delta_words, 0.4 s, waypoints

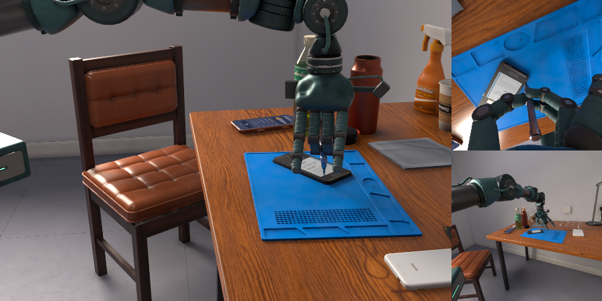R 175 340 847, 4 100 -6, -31 -4 -95, 0, tips 0 -10 127, 35 104 128, 12 6 130, -12 6 130, -35 89 140. Camera 404, 0 37 93, 100 1 0

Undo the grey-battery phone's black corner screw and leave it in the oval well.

R right 1 down 3 tipnear 2 ccw 20 tipleft 1 open 1t500503498i500500500m500497499r500497499l500502499
